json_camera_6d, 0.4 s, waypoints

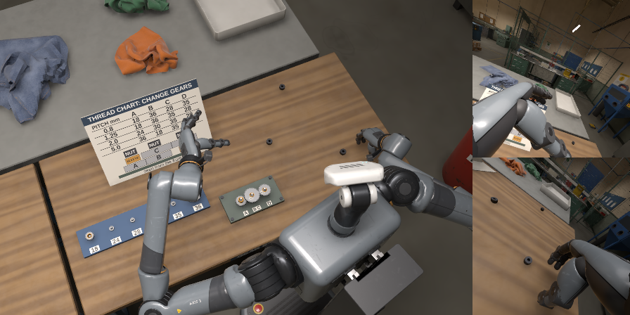R 476 -32 1844, -1 46 89, -31 -85 44, 55, tips 16 10 124, 27 82 125, 6 82 125, -13 40 66. L -72 -79 1404, 61 -37 70, 71 65 -28, 96, tips 17 13 122, 29 -106 123, 6 -107 125, -18 -107 121. Base. Camera 2581, 0 -45 -89
{"right": {"position": [0.476, -0.032, 1.844], "rotation": [-0.952, 0.266, -0.153, -0.307, -0.846, 0.436], "gripper": 0.055, "thumb": [0.016, 0.010, 0.124], "index": [0.027, 0.082, 0.125], "middle": [0.006, 0.082, 0.125], "ring": [-0.013, 0.040, 0.066]}, "left": {"position": [-0.072, -0.079, 1.404], "rotation": [0.352, -0.664, -0.659, 0.709, 0.649, -0.276], "gripper": 0.096, "thumb": [0.017, 0.013, 0.122], "index": [0.029, -0.106, 0.123], "middle": [0.006, -0.107, 0.125], "ring": [-0.018, -0.107, 0.121]}, "base": [0.000, 0.000, 0.000]}

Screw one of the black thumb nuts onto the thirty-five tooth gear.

{"right": {"position": [0.478, -0.032, 1.844], "rotation": [-0.955, 0.261, -0.141, -0.297, -0.851, 0.434], "gripper": 0.055, "thumb": [0.017, 0.010, 0.124], "index": [0.026, 0.082, 0.125], "middle": [0.006, 0.082, 0.125], "ring": [-0.013, 0.041, 0.066]}, "left": {"position": [-0.072, -0.079, 1.404], "rotation": [0.353, -0.664, -0.659, 0.709, 0.650, -0.275], "gripper": 0.096, "thumb": [0.017, 0.013, 0.122], "index": [0.029, -0.106, 0.124], "middle": [0.006, -0.107, 0.125], "ring": [-0.018, -0.107, 0.121]}, "base": [0.001, 0.000, 0.100]}
